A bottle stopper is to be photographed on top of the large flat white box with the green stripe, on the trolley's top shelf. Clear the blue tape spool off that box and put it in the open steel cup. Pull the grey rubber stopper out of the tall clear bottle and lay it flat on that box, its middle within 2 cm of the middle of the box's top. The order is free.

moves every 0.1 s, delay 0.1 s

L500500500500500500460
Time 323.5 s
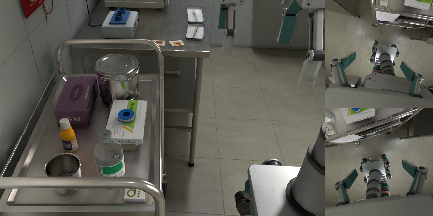C538 R545601453500600500508500600144e560551534 L562576379500600500508500600144e555533298

L493505502500500501460
L482513505500500503460
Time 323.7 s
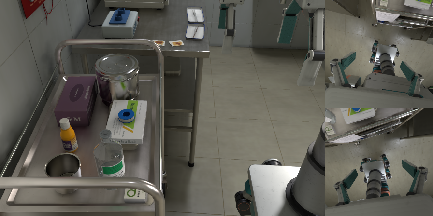C538 R545601453500600500508500600144e560551534 L562576379500600500508500600144e555533298

L468524509500500505460
L457532514501501506460
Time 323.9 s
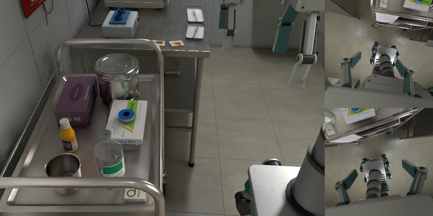C538 R545601453500600500508500600144e560551534 L559578380498600500508500600105e554533298

L450536517501501507460
L447537520501501508460
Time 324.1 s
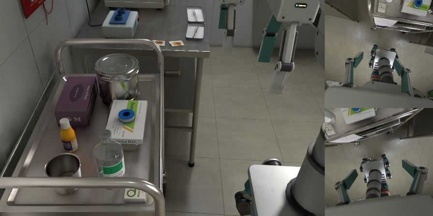C538 R545601453500600500508500600144e560551534 L552584382495600501509500600104e552535299

L446537522501501509460
L446537524501501510500
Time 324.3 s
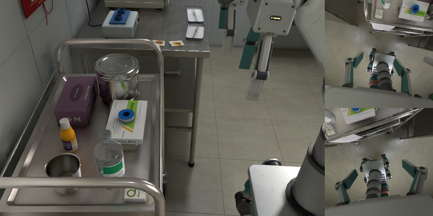C538 R545601453500600500508500600144e560551534 L543590386491600501509500600100e549538301

L447537526501501510460
L447536528501500510460
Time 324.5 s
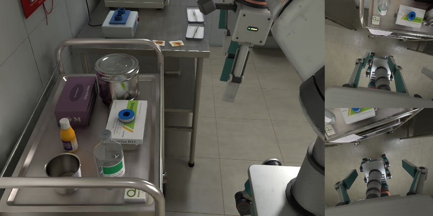C538 R545601453500600500508500600144e560551534 L534596390486599501510500600053e546541304

L448536530502500509472
L448535531502501509500
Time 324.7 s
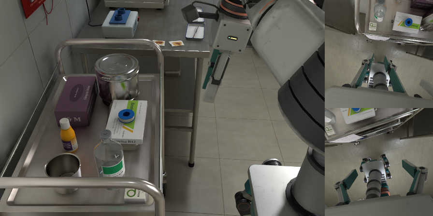C538 R545601453500600500508500600144e560551534 L525602395481598502510500600026e543543308

L449535533502501510500
L450534535501501510500
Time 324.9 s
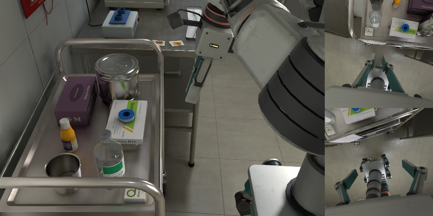C538 R545601453500600500508500600144e560551534 L516608400477597503510500599023e540546313

L451534537501501510500
L452533538501501510500e484525536
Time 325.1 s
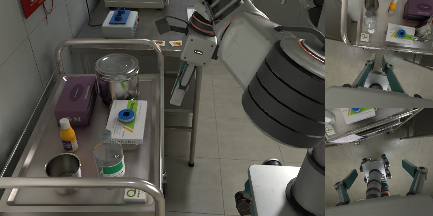C538 R545601453500600500508500600144e560551534 L508614406472596503511500599023e537549318

L453533540502501510500e485527538
L455533541502501511500
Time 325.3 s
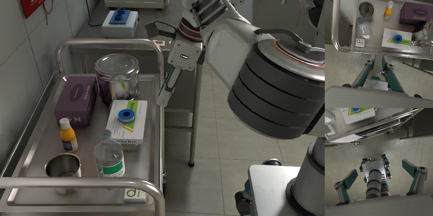C538 R545601453500600500508500600144e560551534 L500619412467594504511500599023e534553325

L457533544502501511500
L459533546502501512500
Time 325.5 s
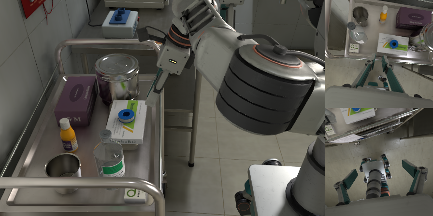C538 R545601453500600500508500600144e560551534 L493625419462592504512500599023e532557331

L462533548502501512500
L464532550502501512500
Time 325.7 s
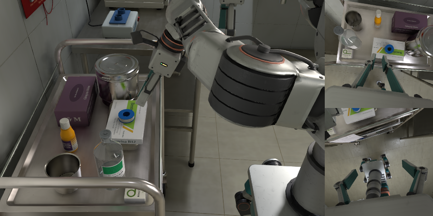C538 R545601453500600500508500600144e560551534 L486631427456590505512500599023e530561339

L470529548502501511500
L477525543502501510500
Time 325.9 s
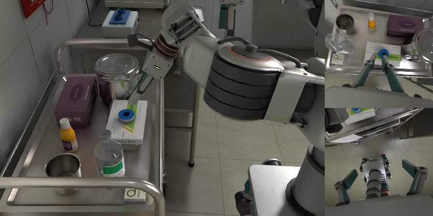C538 R545601453500600500508500600144e560551534 L479637437449586506513500599023e530568351

L485518532501501508500
L492510519
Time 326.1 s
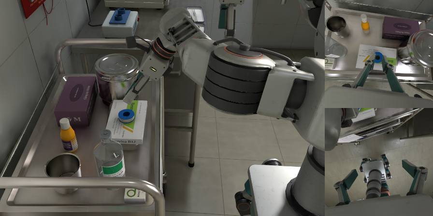C538 R545601453500600500508500600144e560551534 L476640442446584507513500599023e530570355

L497504508501500503500
hold
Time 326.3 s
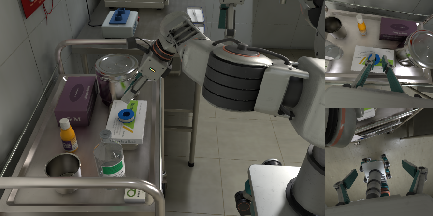C538 R545601453500600500508500600144e560551534 L475642445444583507513501599023e531572359

hold
hold
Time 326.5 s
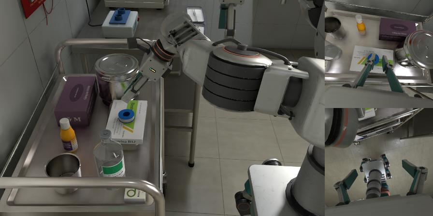C538 R545601453500600500508500600144e560551534 L475642445443582507513500599023e531572360

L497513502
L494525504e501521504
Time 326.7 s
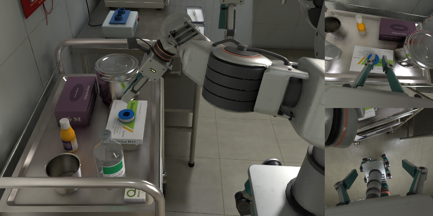C538 R545601453500600500508500600144e560551534 L475642445443582508513500599023e531572360

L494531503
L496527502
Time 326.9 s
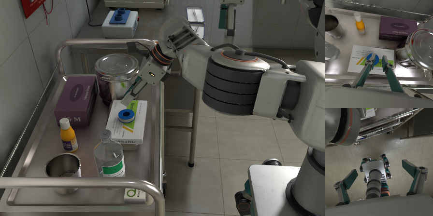C538 R545601453500600500508500600144e560551534 L474647446444582508513500599023e531575360

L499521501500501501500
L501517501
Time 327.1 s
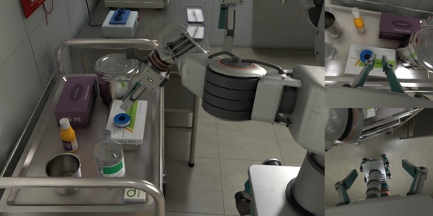C538 R545601453500600500508500600144e560551534 L473651446444582508513500599023e531579361

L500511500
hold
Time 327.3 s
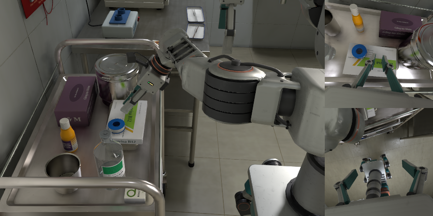C538 R545601453500600500508500600144e560551534 L474655447443582508514500599023e531581362

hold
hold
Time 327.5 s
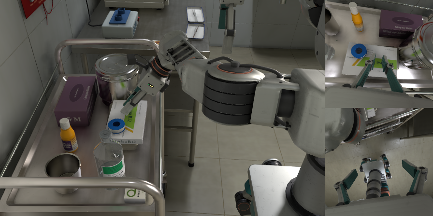C538 R545601453500600500508500600144e560551534 L474655446443582508514500599023e531582362

L500488500
L499476498500498500500
L495467488500493500500
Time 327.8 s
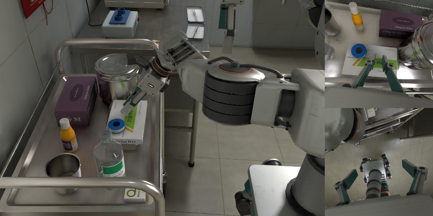C538 R545601453500600500508500600144e560551534 L474655446443582508514500599023e531581362

L491469477500488500500
L487475468500485499500
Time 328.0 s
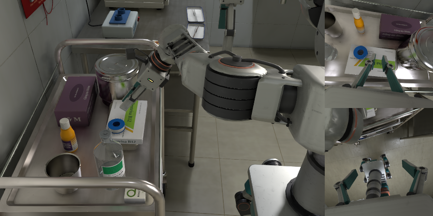C538 R545601453500600500508500600144e560551534 L473649445443582507512500599023e531577361

L485482467500485499500
L489489475500488500500
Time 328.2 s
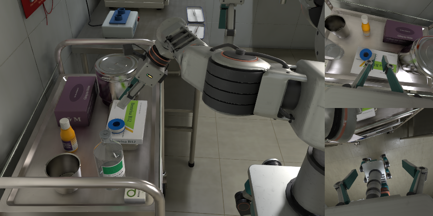C538 R545601453500600500508500600144e560551534 L471644441442582502503500600023e531574359

L494494487
hold
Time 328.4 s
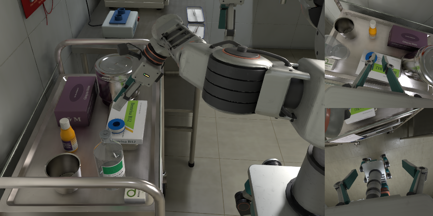C538 R545601453500600500508500600144e560551534 L469642435443582498495500600023e530572358

hold
L500500499
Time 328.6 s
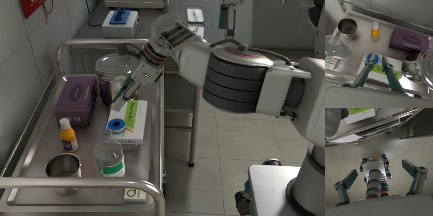C538 R545601453500600500508500600144e560551534 L468641434443582496493500600023e530571358

hold
hold
hold
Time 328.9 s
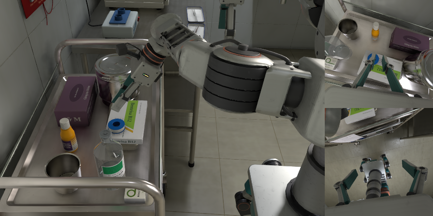C538 R545601453500600500508500600144e560551534 L468641434443582496493500600023e530571358

L496515500
L493528499e499522503
L493533499500500499500
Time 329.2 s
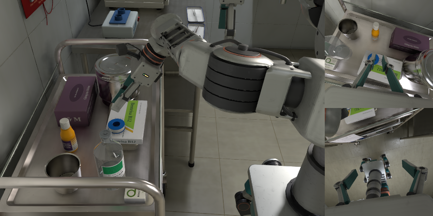C538 R545601453500600500508500600144e560551534 L468642434442582496493500600023e530572358

L495528499
L499521500
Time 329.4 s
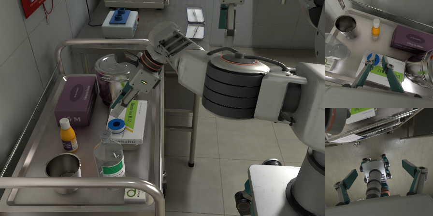C538 R545601453500600500508500600144e560551534 L466648434443582496493500600023e530577358

L501518500
L500512501
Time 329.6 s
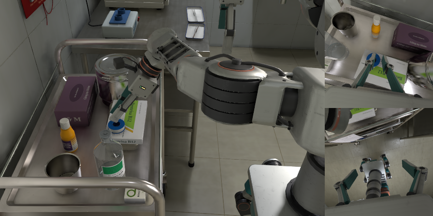C538 R545601453500600500508500600144e560551534 L466652434443582496493500600023e530579359

hold
L500502500
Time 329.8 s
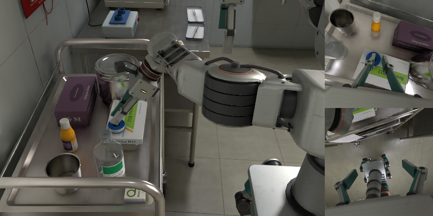C538 R545601453500600500508500600144e560551534 L466655434443582496493500600023e530581359

hold
hold
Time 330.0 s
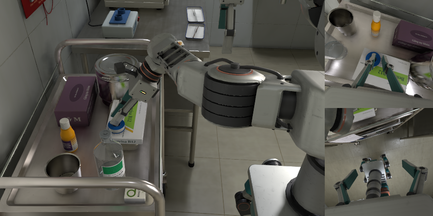C538 R545601453500600500508500600144e560551534 L466655434443582496493500600023e530581359

hold
L500500500500500500489
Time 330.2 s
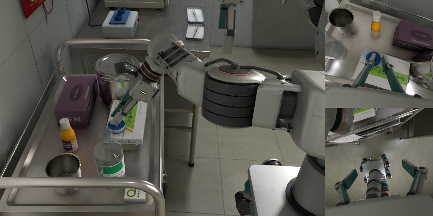C538 R545601453500600500508500600144e560551534 L466655434443582496493500600023e530581359

hold
hold
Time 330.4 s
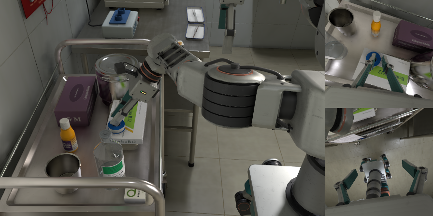C538 R545601453500600500508500600144e560551534 L466655434443582496493500600015e530581359

hold
L500494500
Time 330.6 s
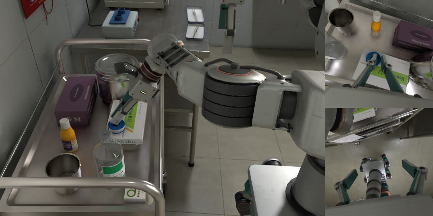C538 R545601453500600500508500600144e560551534 L466655434443582496493500600015e530581359

L500485500500499500500
L497475496503496498500
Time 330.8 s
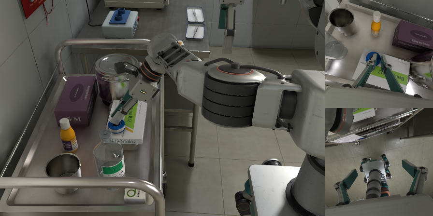C538 R545601453500600500508500600144e560551534 L466654434443582496493500600015e530581359

L492469490507490496500
L484467479511486493500
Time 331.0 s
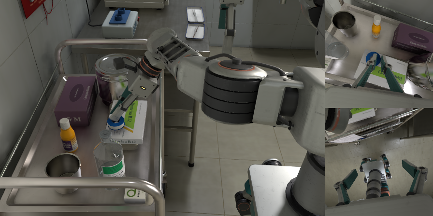C538 R545601453500600500508500600144e560551534 L466650433444583496490498600015e530578359

L475468467513483492500
L467470457513482492500
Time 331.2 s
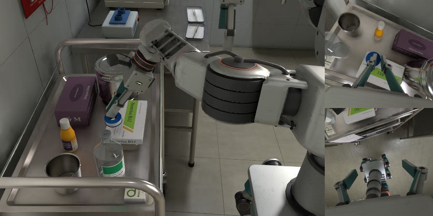C538 R545601453500600500508500600144e560551534 L463644430448585497481492598015e530576356

L463474451512483492500e498499470
L461479447512484492500e498501473
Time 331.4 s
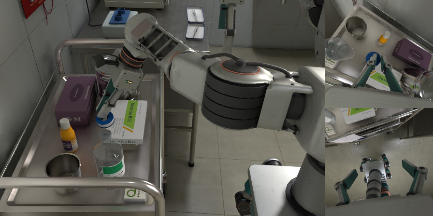C538 R545601453500600500508500600144e560551534 L457639422452588498471486595015e529574351

L460485445512484493500
L459492444512484493500
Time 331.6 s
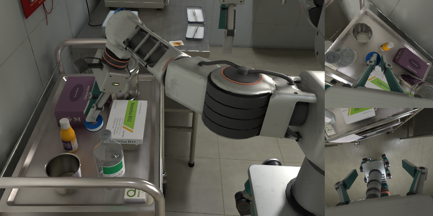C538 R545601453500600500508500600144e560551534 L449635411458591501459480589015e529574345

L460500444512483493500
L464510448512484493500
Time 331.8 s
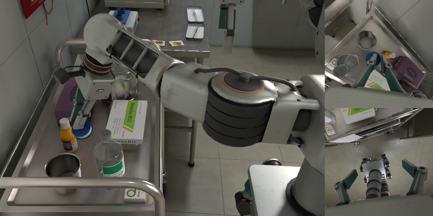C538 R545601453500600500508500600144e560551534 L443634404461592503452477585015e529575343

L470519456511484494500
L480520468509488495500
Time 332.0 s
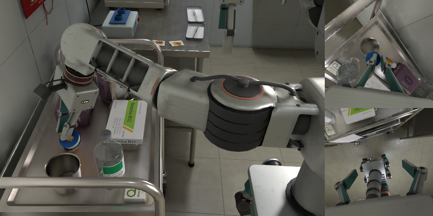C538 R545601453500600500508500600144e560551534 L437636396465593506443474578015e529576342

L489513483
L495506493502497499500
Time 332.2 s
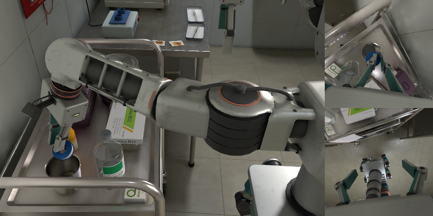C538 R545601453500600500508500600144e560551534 L434640390467594508437472572015e529579343

hold
hold
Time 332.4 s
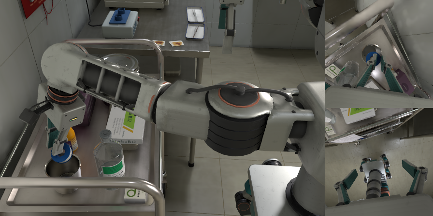C538 R545601453500600500508500600144e560551534 L433641389468594509436471571015e529580344

hold
L500500500
hold
L500502500
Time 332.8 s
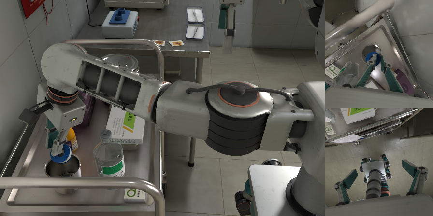C538 R545601453500600500508500600144e560551534 L433641389467594508436471571015e529580344

L501510500
L501521501500499500500
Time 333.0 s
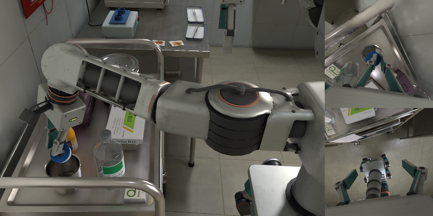C538 R545601453500600500508500600144e560551534 L433641389467594508436471571015e529580344

L501529501
L501534501
